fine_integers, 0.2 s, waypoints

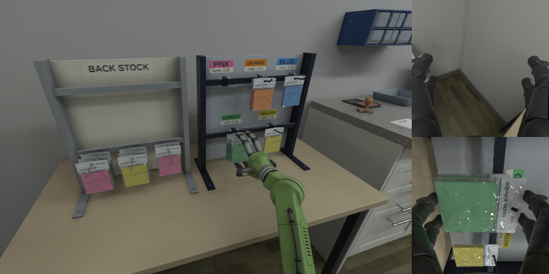R 754 -199 130, 97 26 0, 0 2 100, 112, tips 18 -63 147, 18 65 147, -18 63 147, -18 -64 147. L 325 587 371, 52 83 -20, 85 -48 21, 126, tips 18 74 147, 18 -74 147, -18 -74 147, -18 74 147. Base. Head -5 27. Camera 124 -7 513, 89 -8 -46, -9 -100 0
75357,-19920,13032,10534,14102,13812,11237,1844,-6314,14746,1842,6523,14739,-1842,6347,14668,-1842,-6366,14679,32473,58679,37091,-17305,-12177,-15864,12610,1842,7401,14657,1842,-7407,14654,-1842,-7407,14654,-1842,7408,14653,0,0,0,-865,4723

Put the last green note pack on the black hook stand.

77153,-19534,12305,10536,14099,13799,9757,1843,-5134,14935,1842,4576,15049,-1842,4122,14918,-1842,-4072,14973,32451,58679,37100,-17444,-12242,-15840,12610,1842,7402,14657,1842,-7410,14652,-1842,-7410,14652,-1842,7409,14653,16,43,-8,-885,4740
